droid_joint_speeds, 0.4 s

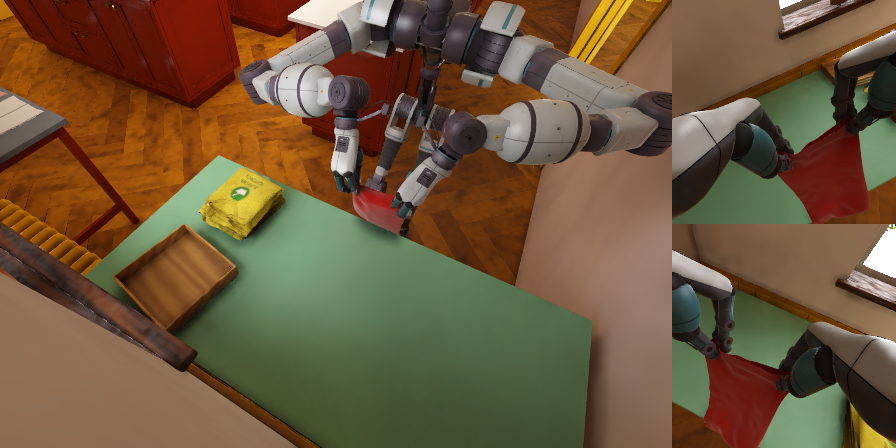R joints 91 36 -62 120 55 -90 75, 649 14 280, -11 24 -97, 99 7 -10, 0, tips 22 50 154, 29 68 156, 5 61 155. L joints 122 60 -99 123 72 -62 71, 649 151 281, -11 -24 -96, -99 6 10, 0, tips 20 -44 154, 31 -61 154, 6 -60 155. Torso joints 488. Base. Camera 1228 254 974, -51 -26 -82, -49 87 2

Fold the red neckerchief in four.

[-0.06, 0.00, -0.04, -0.06, -0.16, 0.13, -0.04, 1.00, 0.000, 0.000, 0.000, 0.000, 0.000, 0.000, 0.000, 0.000, 0.000, -0.05, -0.03, -0.06, -0.05, -0.20, 0.12, 0.04, 1.00, 0.000, 0.000, 0.000, 0.000, 0.000, 0.000, 0.000, 0.000, 0.000, 0.001, 0.000, 0.000, 0.000]
